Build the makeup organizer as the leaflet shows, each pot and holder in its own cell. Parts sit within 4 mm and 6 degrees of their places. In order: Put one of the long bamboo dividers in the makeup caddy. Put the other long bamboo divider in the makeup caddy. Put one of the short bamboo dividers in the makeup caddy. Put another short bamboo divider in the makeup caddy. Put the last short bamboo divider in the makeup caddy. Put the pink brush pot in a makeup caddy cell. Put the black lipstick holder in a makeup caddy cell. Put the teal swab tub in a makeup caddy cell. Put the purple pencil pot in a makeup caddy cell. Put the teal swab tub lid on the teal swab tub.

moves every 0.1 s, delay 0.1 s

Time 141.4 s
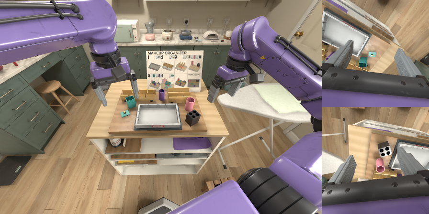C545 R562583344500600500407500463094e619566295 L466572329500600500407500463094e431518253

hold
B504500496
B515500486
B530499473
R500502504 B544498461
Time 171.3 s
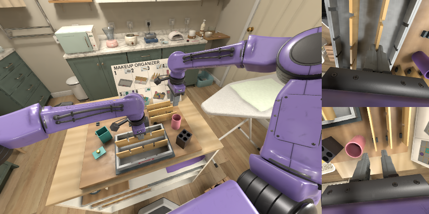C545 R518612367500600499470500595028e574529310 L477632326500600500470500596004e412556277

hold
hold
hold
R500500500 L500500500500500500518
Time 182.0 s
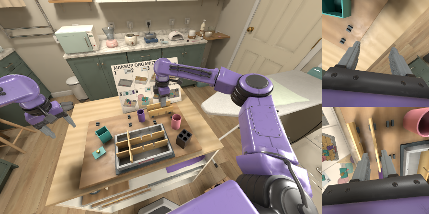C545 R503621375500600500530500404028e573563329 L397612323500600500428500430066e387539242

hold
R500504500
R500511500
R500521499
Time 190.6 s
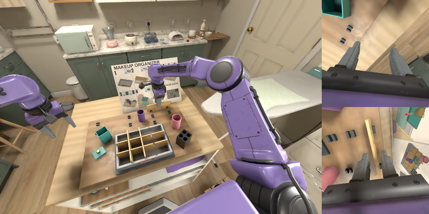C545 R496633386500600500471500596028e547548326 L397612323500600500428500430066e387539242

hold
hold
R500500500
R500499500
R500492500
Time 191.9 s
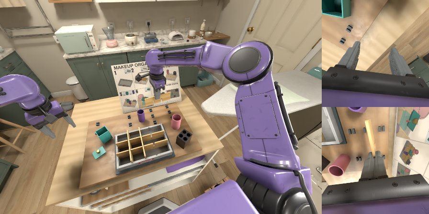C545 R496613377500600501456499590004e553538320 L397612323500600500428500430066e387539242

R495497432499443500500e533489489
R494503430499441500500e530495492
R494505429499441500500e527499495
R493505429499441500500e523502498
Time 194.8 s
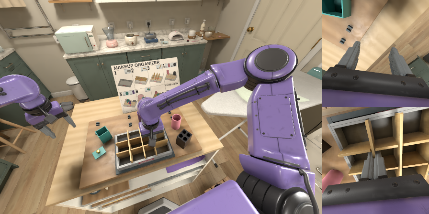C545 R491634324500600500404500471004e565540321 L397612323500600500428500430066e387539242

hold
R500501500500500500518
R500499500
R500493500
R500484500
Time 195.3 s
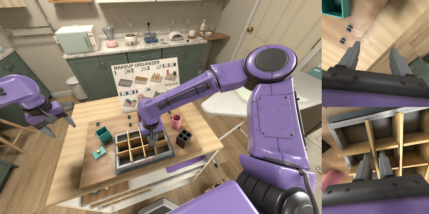C545 R491634324500600500404500470022e565540321 L397612323500600500428500430066e387539242

R502471501
R506461505500500500507e517489489
R516459515e528493488
R528464525500500500512e536500489
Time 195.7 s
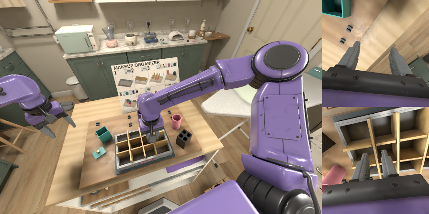C545 R491627324500600500404500471029e568537319 L397612323500600500428500430066e387539242

R538477534e541508491
R545490539500500500513e541514494
R547500542e539519495
R548505542500500499509e536520496
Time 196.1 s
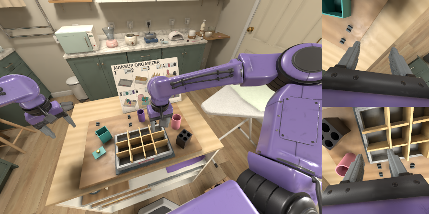C545 R502617334499600500404499471054e580538316 L397612323500600500428500430066e387539242

R545506539e531520496
R540506535500500499503e526518496
R532505527
R523504520
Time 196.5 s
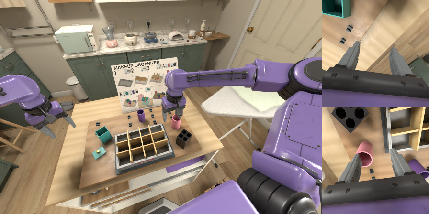C545 R516619346499600500404499470066e591545314 L397612323500600500428500430066e387539242

R513502511
hold
hold
hold
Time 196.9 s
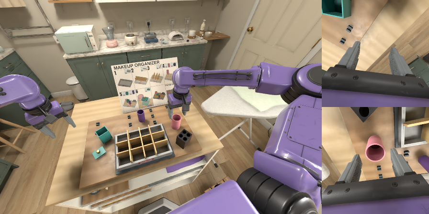C545 R522620351500600499404500470066e595547313 L397612323500600500428500430066e387539242

R500505500
R500510500
R500517500
R499521500
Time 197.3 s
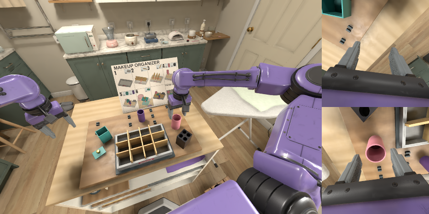C545 R522621352500600500404500471066e595548314 L397612323500600500428500430066e387539242

R500521500
R500517500
hold
R500505500501500500500
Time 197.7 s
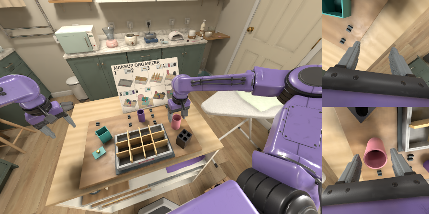C545 R522628352500600499404500471066e594549315 L397612323500600500428500430066e387539242

hold
hold
hold
R500499500500500500460
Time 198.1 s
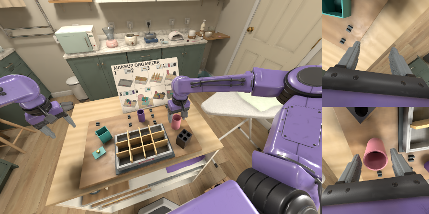C545 R522628352500600500404500470066e594550315 L397612323500600500428500430066e387539242

R500499500500500500460
R500499500500500500460
R500500500500500500490
R500499500500500500490
R500491499500500500490e503500498
R499481499e503497496
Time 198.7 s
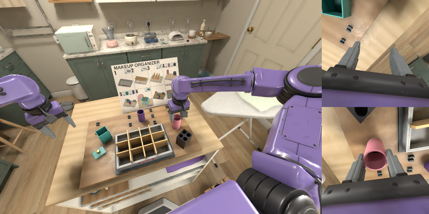C545 R522628352500600500404500470048e594549315 L397612323500600500428500430066e387539242

R495465498e500490494
R487454495
R471453489
R455461483
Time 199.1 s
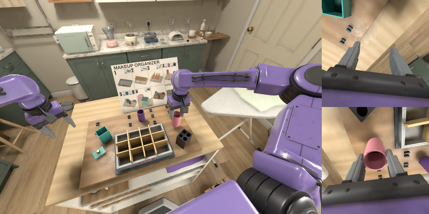C545 R520619351500600501404500471048e594547314 L397612323500600500428500430066e387539242

R442475479e454473507
R434486477e448479509
R432493475e444484510
R431496474e441487507
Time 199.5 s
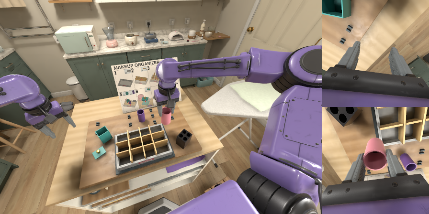C545 R504609346501600501404501471048e581538315 L397612323500600500428500430066e387539242

R431497474e440489505
R431498474e439493502
R430498474e438496499
R431499475e438499496
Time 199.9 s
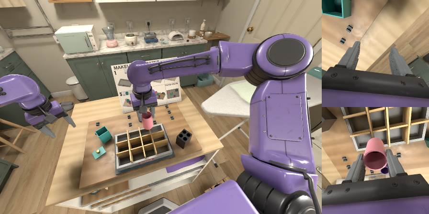C545 R482608337501600500404501471048e561533317 L397612323500600500428500430066e387539242

R434501476e440503494
R441504478e446507493
R456509483e459509495
R472512490
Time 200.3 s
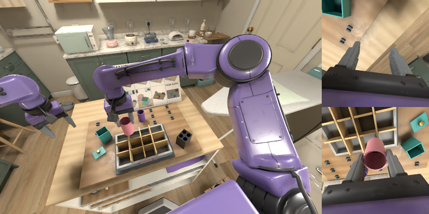C545 R461608329501600500404501471048e541534315 L397612323500600500428500430066e387539242

R486511496
hold
hold
hold
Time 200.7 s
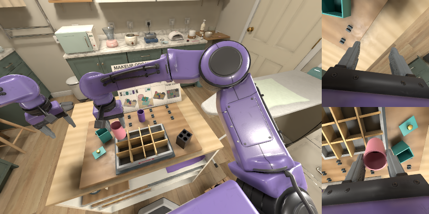C545 R453611327500600500404501470048e534536314 L397612323500600500428500430066e387539242

hold
R500501500
R500504501
R501507501
R501510500
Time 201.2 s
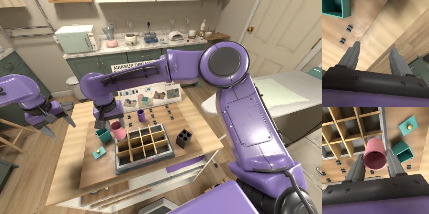C545 R453612327500600500404500470048e534536315 L397612323500600500428500430066e387539242

R502512499
R503513498
R503513498
R503513499
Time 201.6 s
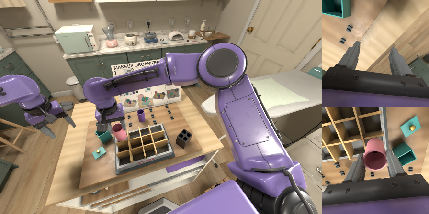C545 R454616327500600500404500470048e533537315 L397612323500600500428500430066e387539242

R501515500
R500517500
R499521500
R499522500e496511506
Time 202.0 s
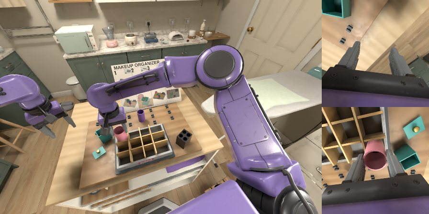C545 R454621327500600500404500471048e533538316 L397612323500600500428500430066e387539242

R499519500
R499514500
hold
R500503500
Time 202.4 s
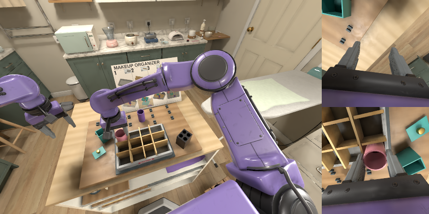C545 R454627327500600500404500470048e531541317 L397612323500600500428500430066e387539242

hold
hold
R500500500500500500514
R500499500
R500491500
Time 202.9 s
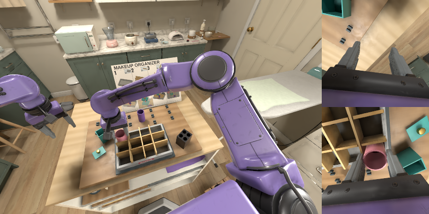C545 R454627327500600500404500470061e531542318 L397612323500600500428500430066e387539242

R501481500
R506465500
R516456500500499500500e523480494
R534460499499496500503e540480498
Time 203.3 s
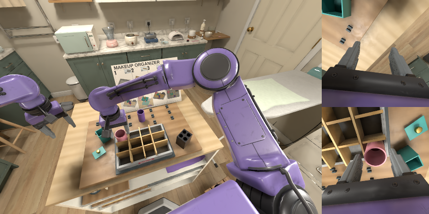C545 R454622327500600501404500470062e533539316 L397612323500600500428500430066e387539242

R552472500499491500504e555484502
R566489500499488500500e565491505
R572501500500486500503e570499505
R573509500500485499500e571506504
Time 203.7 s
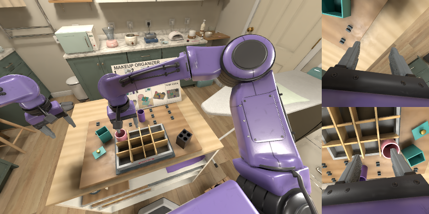C545 R468612327499600500407500463066e548533316 L397612323500600500428500430066e387539242

R573512499500484499500e571511501
R573513499500484499500e572516497
R574513499500485499504e573521492
R574513500500485499500e574527487
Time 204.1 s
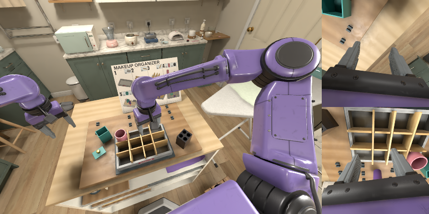C545 R491615327499600501415500448069e572536317 L397612323500600500428500430066e387539242

R574513500500485499500e573534481
R570513499499485499500e569539477
R564512499499486499500e563543474
R550510498500489499500e548539477
